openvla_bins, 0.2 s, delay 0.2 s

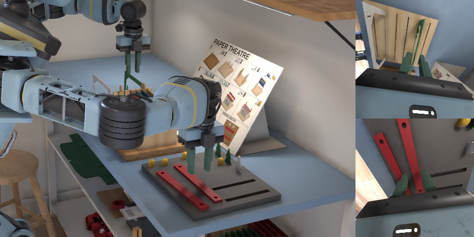R 56 129 1557, -4 93 36, 88 -13 45, 38. L -159 -174 2093, -4 93 36, 90 -12 41, 22. Base. Camera 1535, 3 -93 -36

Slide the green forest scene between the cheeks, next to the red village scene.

128 128 128 128 128 128 89 128 132 130 128 128 128 44 128 128 128
